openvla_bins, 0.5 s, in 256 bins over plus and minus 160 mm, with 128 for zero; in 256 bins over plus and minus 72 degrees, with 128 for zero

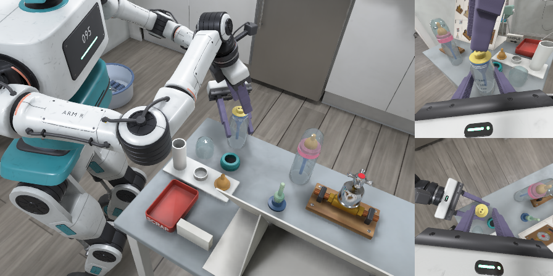R 95 -99 938, 31 55 78, 42 66 -63, 50. L 95 -20 1011, 20 94 -29, -97 15 -18, 57. Base. Camera 773, 2 -70 -72

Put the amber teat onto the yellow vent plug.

105 181 69 129 139 135 99 128 128 128 128 128 128 104 128 128 128
